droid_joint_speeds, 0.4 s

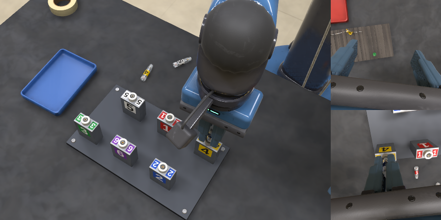R joints -28 38 66 0 -105 -167, 585 50 90, 0 0 -100, 26 -97 0, 9. L joints 11 8 117 7 -95 164, 556 282 139, 51 -3 -86, -12 -99 -4, 94. Torso joints 665. Camera 823 169 595, -37 -34 -86, -69 73 1

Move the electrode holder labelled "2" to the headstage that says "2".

[0.00, 0.01, 0.05, 0.00, -0.06, -0.01, 0.93, 0.00, 0.00, 0.00, 0.00, 0.00, 0.00, 0.00, 0.000]
